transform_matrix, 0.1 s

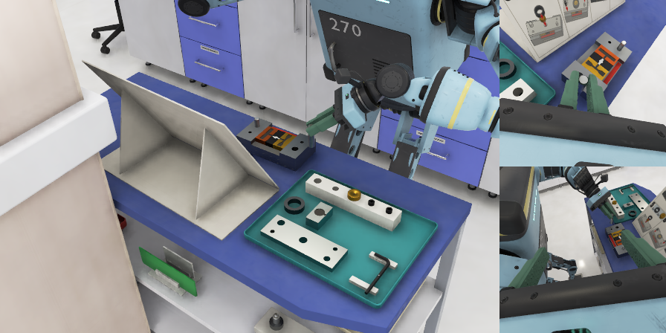R 261 -233 350, 8 88 -46, 100 -8 3, 110. L 418 68 101, 45 -67 -59, -83 -56 1, 14. Base. Camera 1270 663 839, -57 -53 -63, -65 76 -6
right matrix: 0.015 0.996 0.084 0.261 0.464 -0.081 0.882 -0.233 0.886 0.026 -0.463 0.350; gripper: 0.110
left matrix: 0.333 -0.828 0.451 0.418 -0.483 -0.561 -0.672 0.068 0.809 0.006 -0.587 0.101; gripper: 0.014
base: 0.000 0.000 0.000

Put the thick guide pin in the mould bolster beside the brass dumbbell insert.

right matrix: 0.015 0.996 0.084 0.261 0.463 -0.081 0.882 -0.233 0.886 0.026 -0.463 0.350
left matrix: 0.333 -0.828 0.451 0.429 -0.483 -0.561 -0.672 0.052 0.810 0.006 -0.586 0.101; gripper: 0.007
